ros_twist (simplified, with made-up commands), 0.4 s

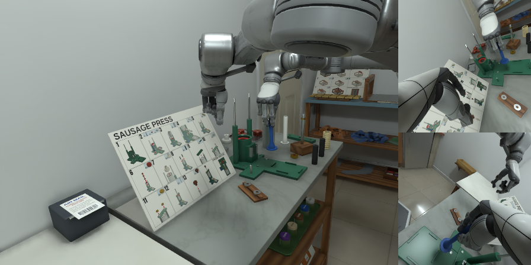R 543 29 938, -1 -1 -100, -10 99 -1, 2, tips 17 40 134, 27 58 136, 7 58 135, -11 46 61. L 583 303 1002, 0 0 -100, -71 70 0, 11, tips 17 -31 122, 18 -70 123, 7 -47 80, -11 -43 71. Base. Camera 146 897 1202, 63 -72 -30, -77 -64 -7

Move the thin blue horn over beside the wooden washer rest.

right_twist: {linear: {x: 0.080, y: 0.165, z: -0.033}, angular: {x: 0.00, y: 0.00, z: 0.00}}
right_gripper: {position: 0.000}
right_thumb: {thumb_x: 0.000, thumb_y: 0.000, thumb_z: 0.000}
right_index: {index_x: 0.000, index_y: 0.000, index_z: 0.000}
right_middle: {middle_x: 0.000, middle_y: 0.000, middle_z: 0.000}
right_ring: {ring_x: 0.000, ring_y: 0.000, ring_z: 0.000}
left_twist: {linear: {x: 0.000, y: 0.001, z: 0.000}, angular: {x: 0.00, y: 0.00, z: 0.00}}
left_gripper: {position: 0.011}
left_thumb: {thumb_x: 0.000, thumb_y: 0.000, thumb_z: 0.000}
left_index: {index_x: 0.000, index_y: 0.000, index_z: 0.000}
left_middle: {middle_x: 0.000, middle_y: 0.000, middle_z: 0.000}
left_ring: {ring_x: 0.000, ring_y: 0.000, ring_z: 0.000}
cmd_vel: {linear: {x: 0.000, y: 0.000}, angular: {z: 0.000}}
